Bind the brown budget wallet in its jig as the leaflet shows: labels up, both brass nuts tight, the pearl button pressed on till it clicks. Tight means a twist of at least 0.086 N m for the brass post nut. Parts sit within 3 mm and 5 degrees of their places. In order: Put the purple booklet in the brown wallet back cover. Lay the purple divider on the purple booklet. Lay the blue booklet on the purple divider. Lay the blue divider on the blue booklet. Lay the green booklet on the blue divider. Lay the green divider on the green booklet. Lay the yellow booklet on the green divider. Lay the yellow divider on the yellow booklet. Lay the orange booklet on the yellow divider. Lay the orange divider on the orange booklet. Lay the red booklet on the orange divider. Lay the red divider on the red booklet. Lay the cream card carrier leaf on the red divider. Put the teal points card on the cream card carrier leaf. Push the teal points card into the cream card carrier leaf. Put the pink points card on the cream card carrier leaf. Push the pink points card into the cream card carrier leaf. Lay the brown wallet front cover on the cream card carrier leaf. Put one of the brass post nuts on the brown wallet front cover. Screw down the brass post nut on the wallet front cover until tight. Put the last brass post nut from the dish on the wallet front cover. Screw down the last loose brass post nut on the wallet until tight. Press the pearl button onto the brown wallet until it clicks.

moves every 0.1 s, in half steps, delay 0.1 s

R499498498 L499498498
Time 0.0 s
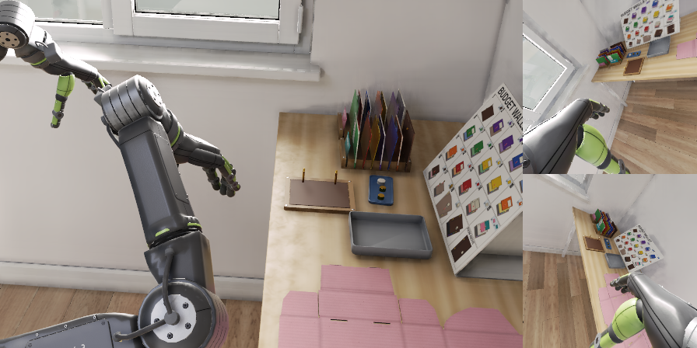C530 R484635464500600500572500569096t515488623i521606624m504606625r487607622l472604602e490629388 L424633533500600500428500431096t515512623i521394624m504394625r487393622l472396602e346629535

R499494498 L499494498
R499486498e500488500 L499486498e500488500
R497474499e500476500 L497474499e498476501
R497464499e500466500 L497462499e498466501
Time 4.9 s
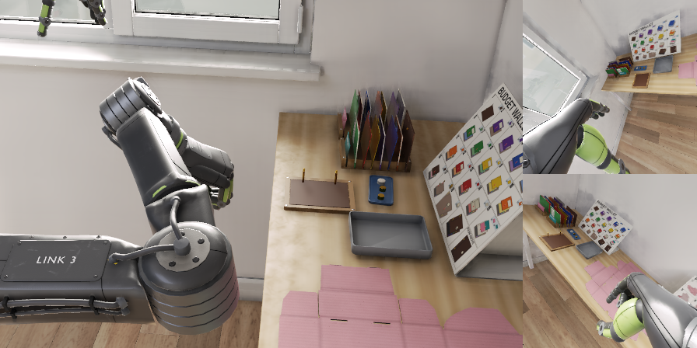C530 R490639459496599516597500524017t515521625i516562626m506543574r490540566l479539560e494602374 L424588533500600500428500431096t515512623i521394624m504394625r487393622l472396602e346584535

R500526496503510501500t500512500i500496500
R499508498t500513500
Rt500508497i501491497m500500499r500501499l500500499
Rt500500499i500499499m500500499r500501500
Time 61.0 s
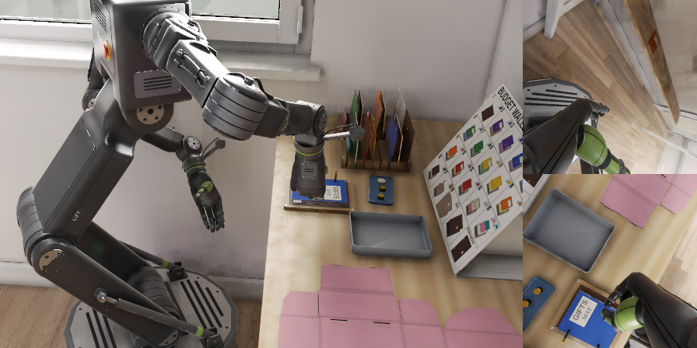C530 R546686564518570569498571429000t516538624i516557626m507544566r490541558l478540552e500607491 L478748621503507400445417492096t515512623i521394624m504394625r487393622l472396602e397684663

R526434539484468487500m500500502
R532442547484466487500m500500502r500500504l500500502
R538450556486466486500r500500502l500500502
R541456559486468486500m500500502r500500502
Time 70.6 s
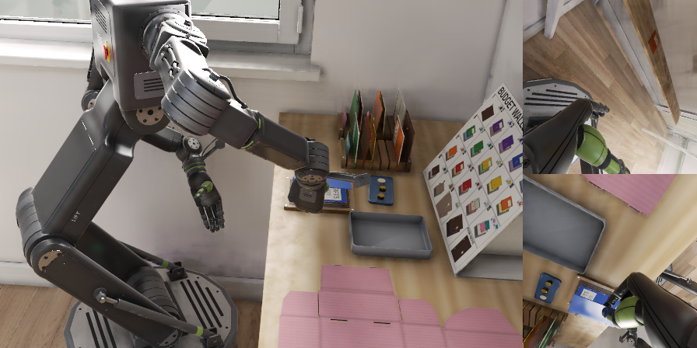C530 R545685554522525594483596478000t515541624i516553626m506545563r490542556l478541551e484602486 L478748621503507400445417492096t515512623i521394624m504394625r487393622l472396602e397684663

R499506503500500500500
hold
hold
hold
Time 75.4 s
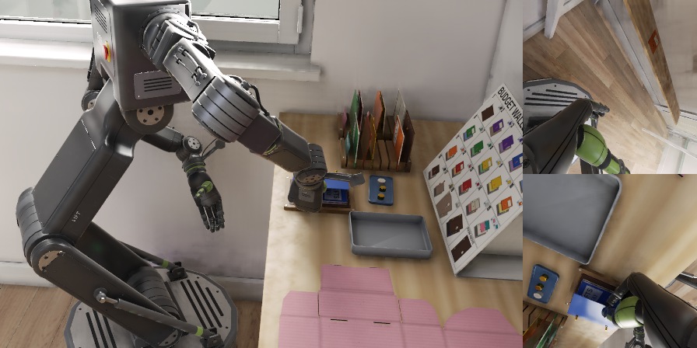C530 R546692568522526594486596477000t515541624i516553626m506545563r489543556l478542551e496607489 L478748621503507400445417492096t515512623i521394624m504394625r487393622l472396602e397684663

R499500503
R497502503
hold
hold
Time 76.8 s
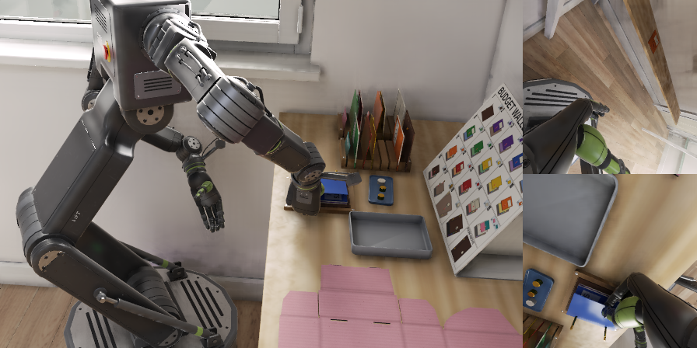C530 R545696568524532592486595471000t515541624i516553626m506545563r489543556l478542551e498608490 L478748621503507400445417492096t515512623i521394624m504394625r487393622l472396602e397684663

R500498500487500501500t501500500i500499500
R499498496479500502500t500498500i500502500
R497496493471500503500t500496500i500504500
R499492487464500502500t500496500i500504500
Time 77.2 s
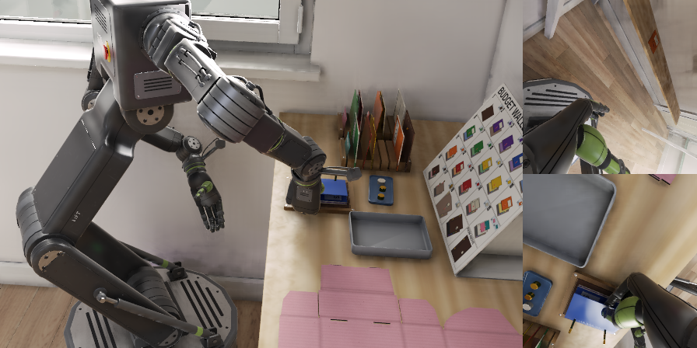C530 R545696567523540589485592463000t515540625i516554626m506545563r489543556l478542551e498607490 L478748621503507400445417492096t515512623i521394624m504394625r487393622l472396602e397684663

R500486485461500500500i499505500
R504476488465496499500i499505499
R503464492470490495500m500500502r500499501l500499501
R504450499475482491500i500503499m500499505r500499502l500500503
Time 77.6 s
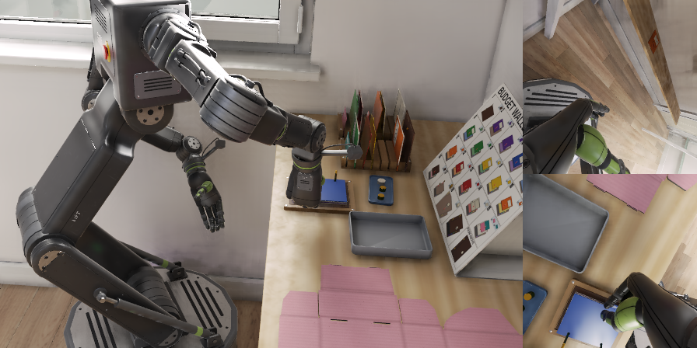C530 R545694563522562575485579440000t515536625i516555627m506545563r489543556l478542551e499608491 L478748621503507400445417492096t515512623i521394624m504394625r487393622l472396602e397684663

R505442507478476489500m500499504r500498506l500499504
R509438518483472490500m500498505r500499504l501498506
R510438526487468488500m500498504r501498504
R513442533486466486500m500499504r501498504l501500502
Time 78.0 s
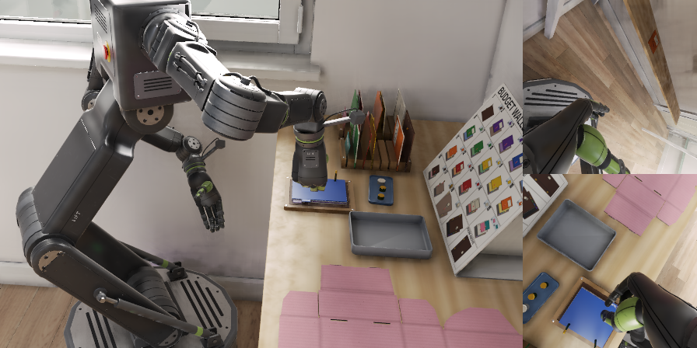C530 R546683564515572567502568427000t515536625i516558625m506543568r490541560l478541555e500607491 L478748621503507400445417492096t515512623i521394624m504394625r487393622l472396602e397684663

R518448540486468486500l501500502
R521452547486468486500m500501502r500500502
R523456551486468486500r500501501e556512531
R524464555486468486500m500501502r500501501l500499501e561506540
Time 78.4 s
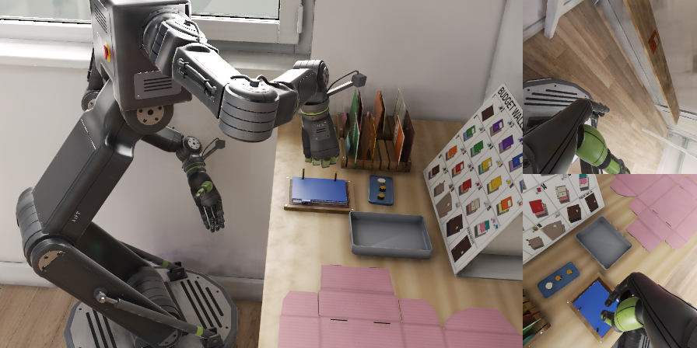C530 R550670573506579561531557424000t515536625i516558625m506542573r491539564l479540559e510611496 L478748621503507400445417492096t515512623i521394624m504394625r487393622l472396602e397684663

R527470556486468486500r500501501
R526476559484468487500
R526478560486468486500
R525484563486468486500
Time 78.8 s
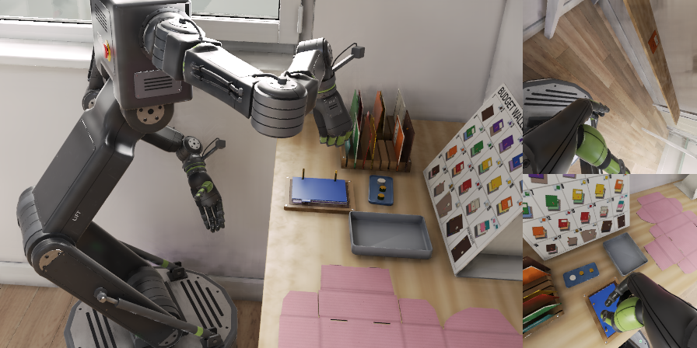C530 R555665585500585552554544428000t515536625i516558625m506543574r491540565l479539560e523612507 L478748621503507400445417492096t515512623i521394624m504394625r487393622l472396602e397684663

R525488563486468486500
R525492563486468486500
R525494563486468486500
R525498563486468486500
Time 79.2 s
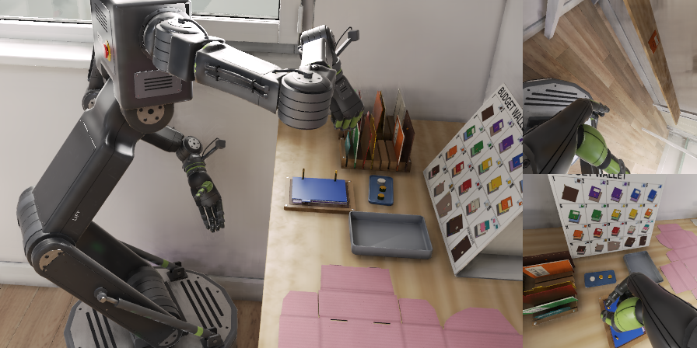C530 R561663598497590542574531440000t515536625i516558625m506543574r491540565l479539560e533613519 L478748622503507400446416492096t515512623i521394624m504394625r487393622l472396602e397684663

R525502563486468486500
R525506563486470486500
R525508563486470486500
R525512561486468486500
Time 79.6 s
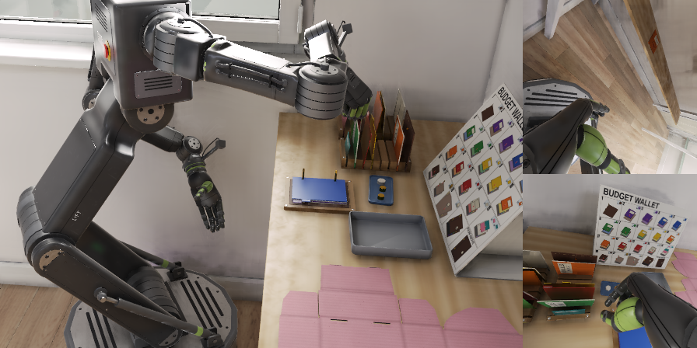C530 R567664609497594533587519455000t515536625i516558625m506543574r491540565l479539560e538614529 L478748622503507400446416492096t515512623i521394624m504394625r487393622l472396602e397684663

R522516560488468486500
R521520556488470486500
R518520551488472487500
R512516536492478490500
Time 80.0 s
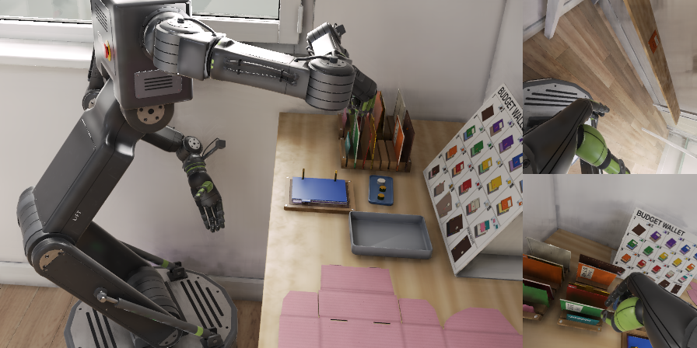C530 R572668621500598522597506476000t515536625i516558625m506543574r491540565l479539560e543615541 L478748622503507400446416492096t515512623i521394624m504394625r487393622l472396602e397684663

R507510523493486494500
R502504510
R499500503499498498500
hold
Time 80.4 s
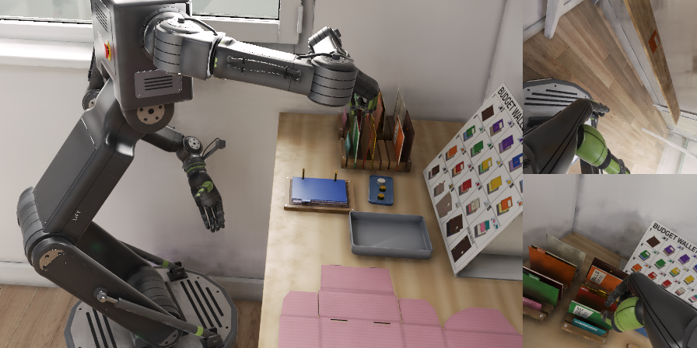C530 R575671627502599517599500487000t515536625i516558625m506543574r491540565l479539560e544616546 L478748622503507400446416492096t515512623i521394624m504394625r487393622l472396602e397684663

hold
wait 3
R497496499
hold
hold
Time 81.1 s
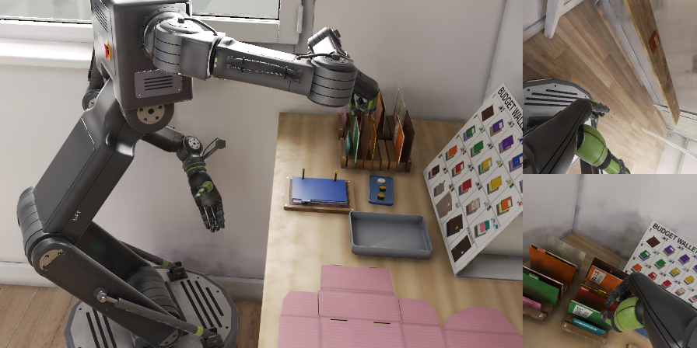C530 R575671627502599517599500487000t515536625i516558625m506543574r491540565l479539560e544616546 L478748622503507400446416492096t515512623i521394624m504394625r487393622l472396602e397684663

hold
R496508500
R494518500
R496526501
R496526501
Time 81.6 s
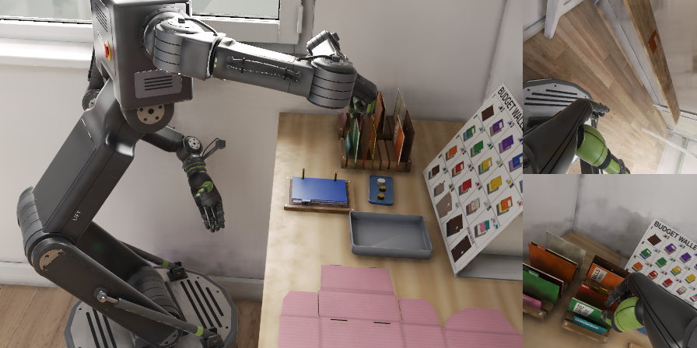C530 R574673627502599517599500487000t515536625i516558625m506543574r491540565l479539560e544617546 L478748622503507400446416492096t515512623i521394624m504394625r487393622l472396602e397684663

R496524501
R498518501
R498514501
R498510501
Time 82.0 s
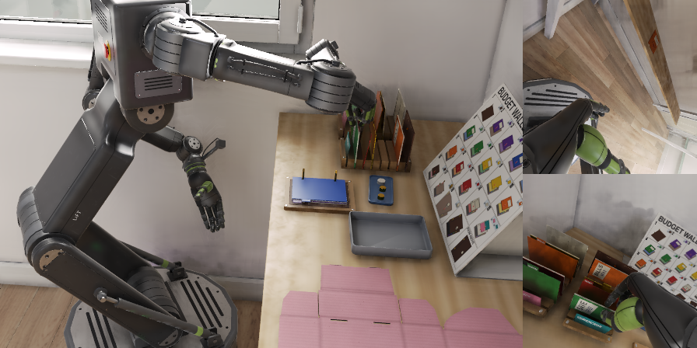C530 R574679627502599517599500487000t515536625i516558625m506543574r491540565l479539560e544620546 L478748622503507400446416492096t515512623i521394624m504394625r487393622l472396602e397684663

hold
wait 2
R497498499t499506500i500495500
hold
Rt500506500i501494500
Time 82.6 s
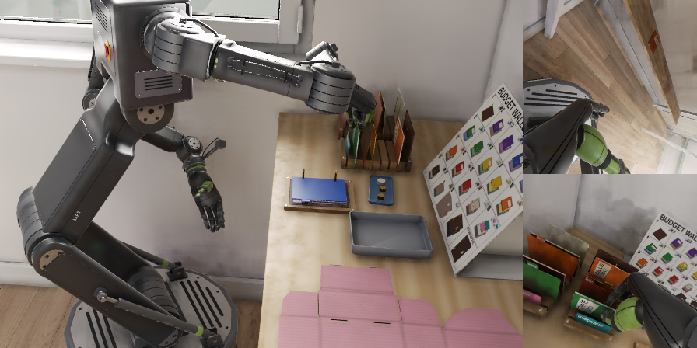C530 R574680627502599517599500487000t515537625i516557626m506543574r491540565l479539560e544620546 L478748622503507400446416492096t515512623i521394624m504394625r487393622l472396602e397684663

Rt501504499i501497499
Rt501508497i501492497m500500498r499500499l500501498
Rt501513495i502487494m500500497r499500497l501500497
Rt502515494m500500497l501500497
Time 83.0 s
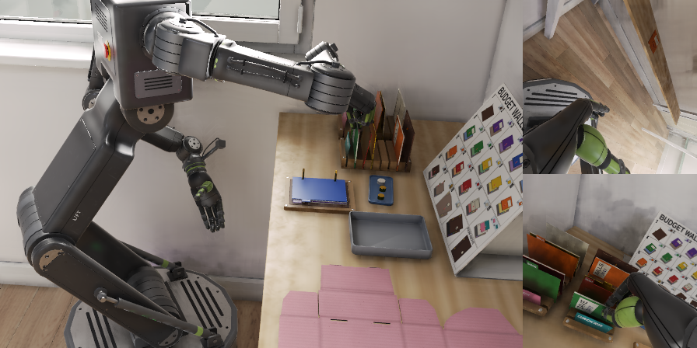C530 R574680627502599517599500487000t515539625i516552626m506543573r490540565l478539559e544620546 L478748622503507400446416492096t515512623i521394624m504394625r487393622l472396602e397684663

Rm500500497r500500497l501501497
R498494501m500500497r500500497l501501497
R498488501t501512496i502487495m500500497
R498474501m500500497r500501497l500500498
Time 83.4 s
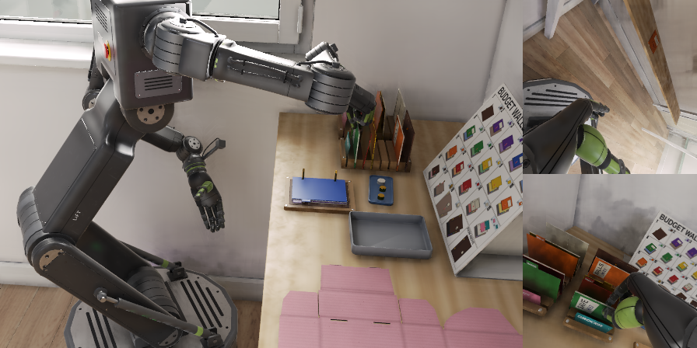C530 R574680627502599517599500487000t515542624i516554625m506543570r490540561l479540555e544620546 L478748622503507400446416492096t515512623i521394624m504394625r487393622l472396602e397684663

R498458501
R498438501m500500497r500501497l500500498
R498422501
R496412495501504502500m500500497r500501498l500501498
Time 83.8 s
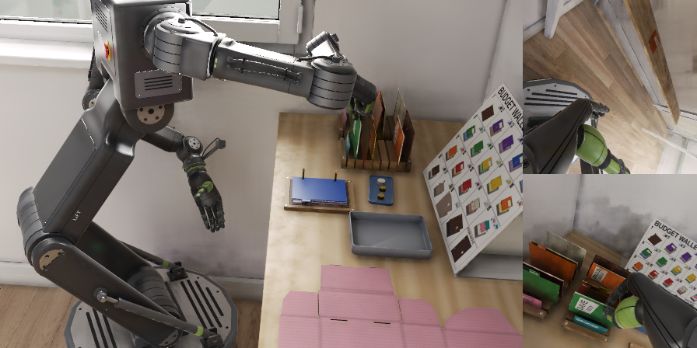C530 R574671627502599517599500487000t515541624i516554625m506544567r490541558l479540553e544617546 L478748622503507400446416492096t515512623i521394624m504394625r487393622l472396602e397684663

R494412485500508506500
R490424476501514513500
R486442465501520519500t502512496m500501499r500501499l500501499
R485460457503524523500
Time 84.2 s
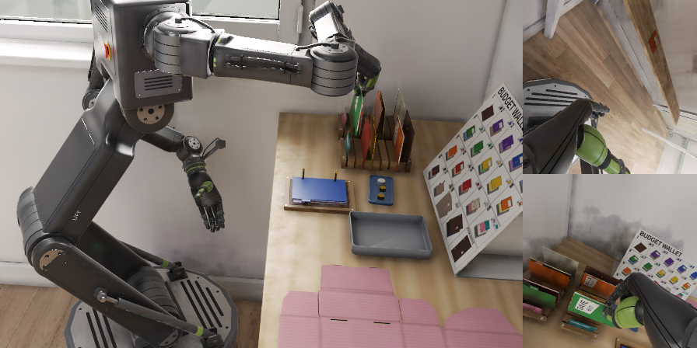C530 R572652623497598518598507479000t515541624i516554625m506544564r490542557l478541551e544607543 L478748622503507400446416492096t515512623i521394624m504394625r487393622l472396602e397684663

R483472453505528524500
R482482451505530524500
R481488447505530524500
R481494447508528525500
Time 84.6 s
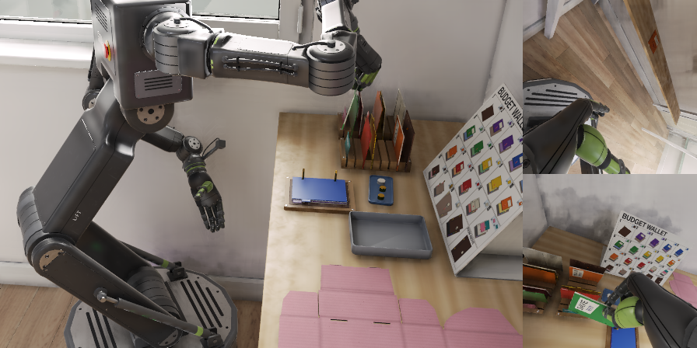C530 R569647614486596523590522462000t515541624i516554625m506545563r490543556l478542551e542606538 L478748622503507400446416492096t515512623i521394624m504394625r487393622l472396602e397684663

R480498445510528524500
R481502447511528522500e476502447
R479504448511528522500e471502445
R481504447513528521500
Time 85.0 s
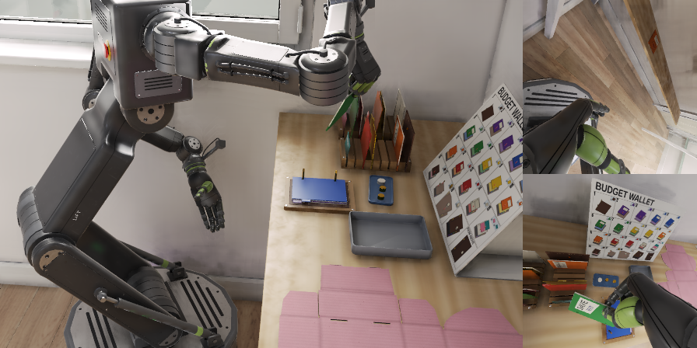C530 R564647601475590536572542445000t515541624i516554625m506545563r490543556l478542551e536607524 L478748621503507400446416493096t515512623i521394624m504394625r487393622l472396602e398683663

R480508445515530520500
R478510446516530519500
R478512446516528519500
R479514448516528519500
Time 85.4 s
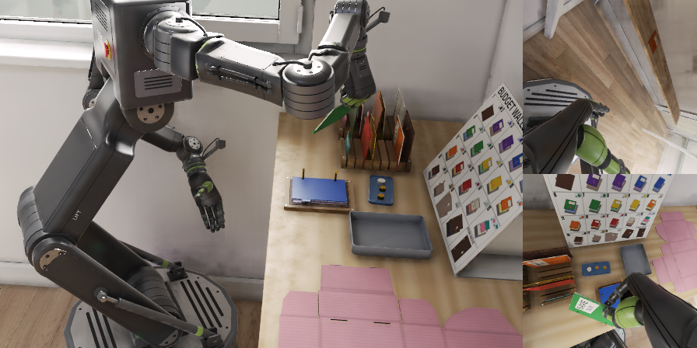C530 R560649591472582550554556437000t515541624i516554625m506545563r490543556l478542551e530608515 L478748621503507400446416492096t515512623i521394624m504394625r487393622l472396602e398684663

R480516450517528517500
R478520451519528516500
R477522449521528515500
R480524450520530513500
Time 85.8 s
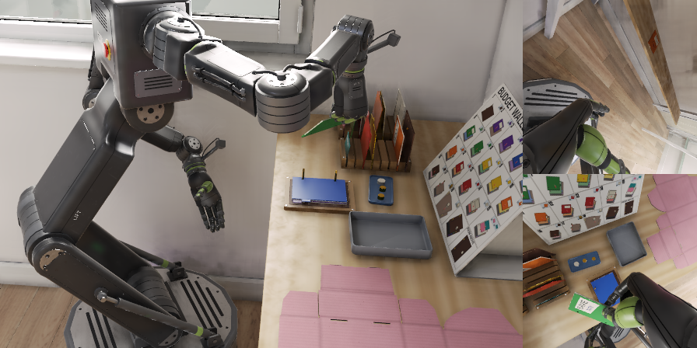C530 R555653579476569568529572438000t515541624i516554625m506545563r490543556l478542551e514609499 L478748621503507400446416492096t515512623i521394624m504394625r487393622l472396602e398684663

R481526452522530511500
R479530454522528511500
R480532456523528510500
R481534458523528508500e427488469
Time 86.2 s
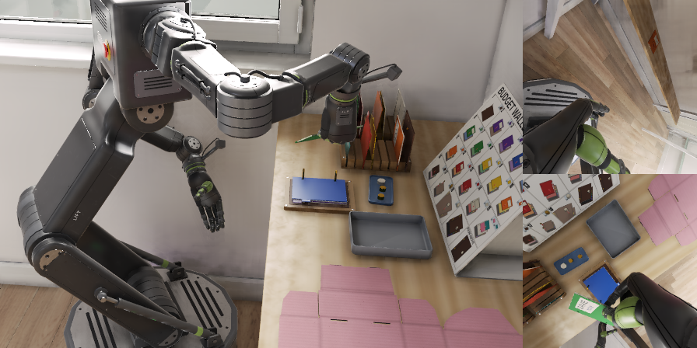C530 R551659569487555583510584446000t515541624i516554625m506545563r490543556l478542551e497606490 L478748621503507400445417492096t515512623i521394624m504394625r487393622l472396602e398684663

R482538460522528506500e432490476
R481542464524528506500
R482546466526530505500
R485554467523528504500
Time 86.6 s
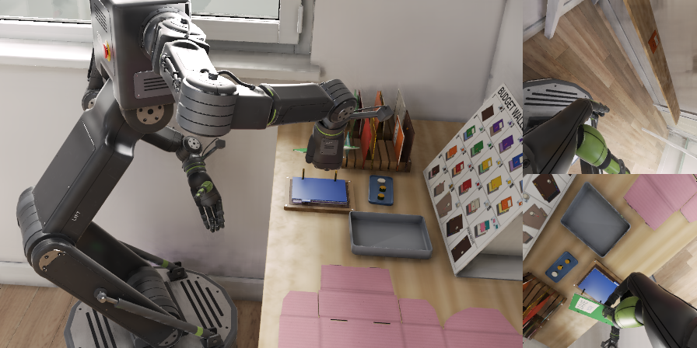C530 R548666562502540592497592460000t515541624i516554625m506545563r490543556l478542551e487604487 L478748621503507400445417492096t515512623i521394624m504394625r487393622l472396602e397684663

R486564471520524503500
R488568475516520502500
R493562481511514500500
R496548491504508500500
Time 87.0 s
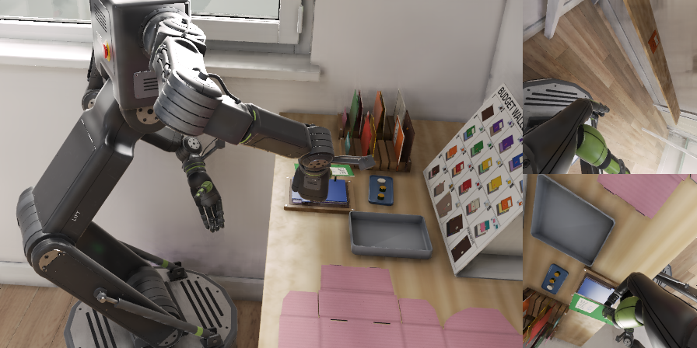C530 R545680554520524595489597477000t515541624i516554625m506545563r490543556l478542551e482603485 L478748621503507400445417492096t515512623i521394624m504394625r487393622l472396602e397684663

R499528498t503512495
R501512502
R499504503500500500500
R499500503
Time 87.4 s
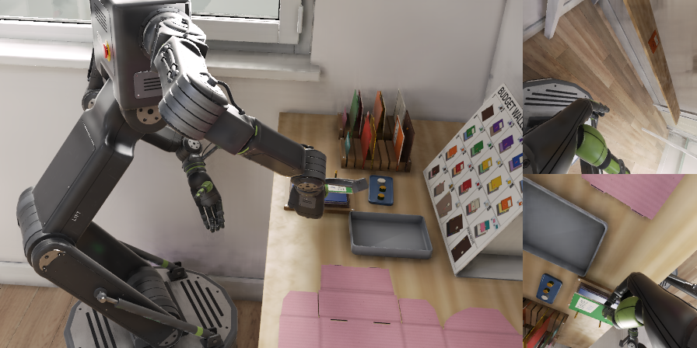C530 R545686553522523595488597479000t515541624i516554625m506545563r490543556l478542551e483604486 L478748621503507400445417492096t515512623i521394624m504394625r487393622l472396602e397684663

hold
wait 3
R501498504
R502498506
hold
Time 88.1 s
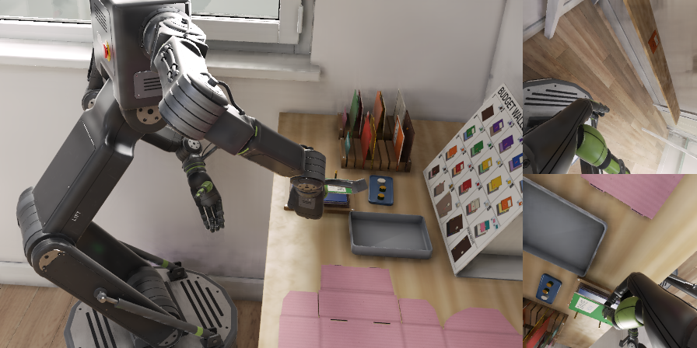C530 R545686554522523595488597479000t515541624i516554625m506545563r490543556l478542551e483604486 L478748621503507400445417492096t515512623i521394624m504394625r487393622l472396602e397684663

hold
hold
R501498513
R503498523
R503498533502500499500
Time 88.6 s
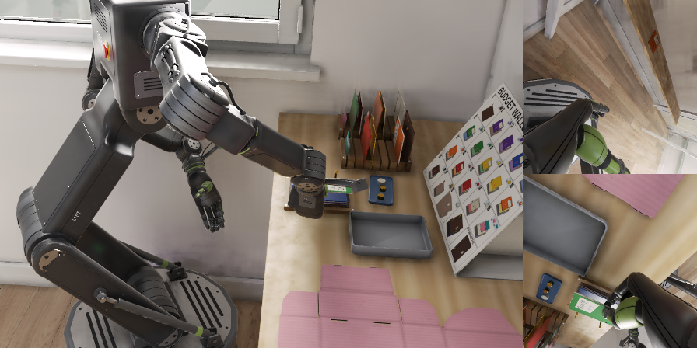C530 R545686554522523595488597479000t515541624i516554625m506545563r490543556l478542551e484604486 L478748621503507400445417492096t515512623i521394624m504394625r487393622l472396602e397684663

R501498540
R500498543503498501500
R500498543
R501498534
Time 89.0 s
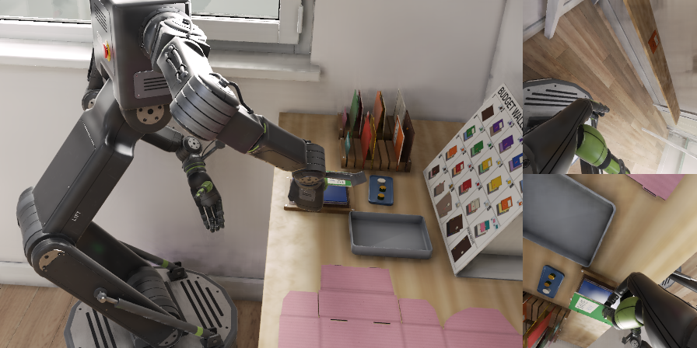C530 R545686562521521595489597481000t515541624i516554625m506545563r490543556l478542551e488605487 L478748621503507400445417492096t515512623i521394624m504394625r487393622l472396602e397684663

R500498528502500499500
R502502514
R500506506
R501506502
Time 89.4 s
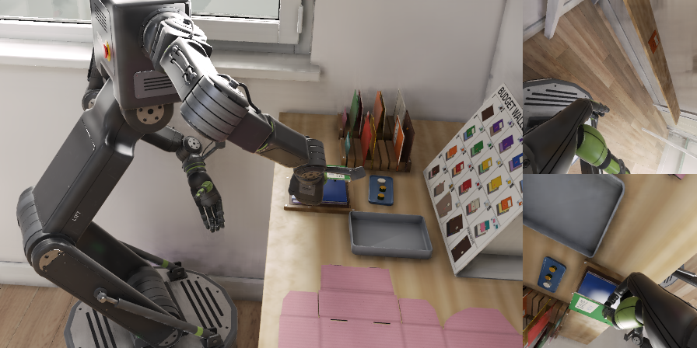C530 R545686568521520596489598482000t515541624i516554625m506545563r490543556l478542551e492606488 L478748621503507400445417492096t515512623i521394624m504394625r487393622l472396602e397684663

R501506502
R501506502
R499506503
R499506503
